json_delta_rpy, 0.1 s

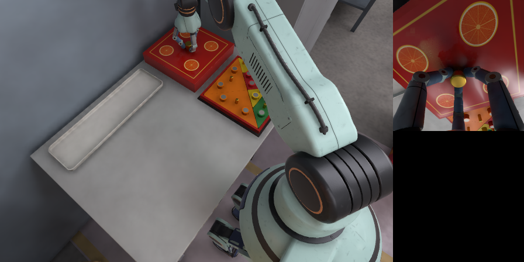R 571 -339 844, 0 0 -100, -83 -56 0, 24, tips 0 -21 145, 17 10 145, -17 10 145. Base. Camera 84 231 1514, 30 -37 -88, -79 -61 -1

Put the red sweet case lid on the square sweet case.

{"arm": {"grip": 0.05, "thumb": {"thumb_x": 0.0, "thumb_y": 4.7, "thumb_z": -2.4}, "index": {"index_x": -4.0, "index_y": -2.3, "index_z": -3.3}, "middle": {"middle_x": 4.6, "middle_y": -2.5, "middle_z": -3.9}}}
